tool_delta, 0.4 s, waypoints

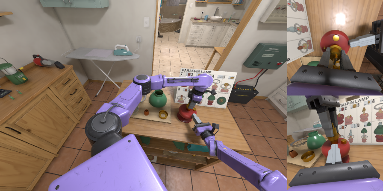R 341 579 368, -17 8 98, 99 0 17, 0. L 327 541 433, 0 100 0, -31 0 -95, 33. Base. Head 57 46. Camera 686, 0 72 70, 100 0 0

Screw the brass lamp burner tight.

R499500501500499500501 L502501501501500544490 B501500500
